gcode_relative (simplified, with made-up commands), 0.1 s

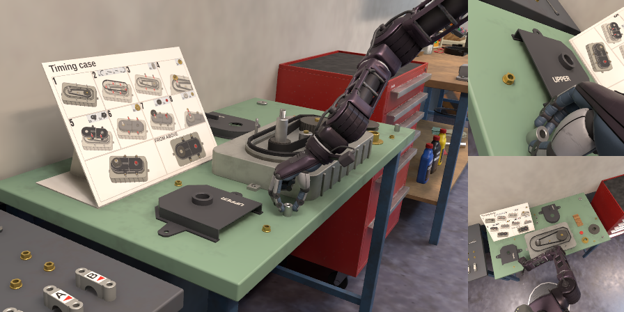R 443 -16 21, 0 -1 -100, 96 27 0, 14, tips 13 25 104, 20 52 105, 5 51 105, -8 34 56, -18 32 50. Base. Camera 300 937 455, 25 -91 -33, -96 -29 7

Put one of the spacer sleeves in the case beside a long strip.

G91 G1 X0.0 Y0.0 Z0.0 A0.0 B0.0 C0.0 S12.6
M100 (thumb) 0.0 -2.2 0.0
M100 (index) 0.0 -1.7 0.0
M100 (middle) 0.0 2.5 0.4
